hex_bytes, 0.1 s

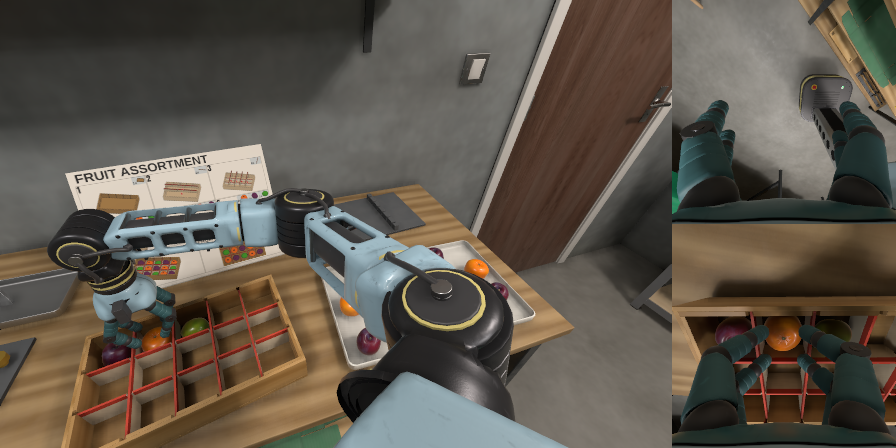R -348 483 301, -1 100 0, 90 1 44, 30, tips 18 -23 132, 19 23 131, -19 23 131, -19 -23 131. L -416 260 -302, 0 100 0, 46 0 89, 112, tips 19 66 131, 19 -66 131, -19 -66 131, -19 66 131. Base. Head -62 38. Camera 556, 0 61 79, 100 0 0

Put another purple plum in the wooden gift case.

8017FE7CA800800800B4D8007D480080082C8078008308068007D4800800800800800800800000800800800800800800800800800800800800800800800800800
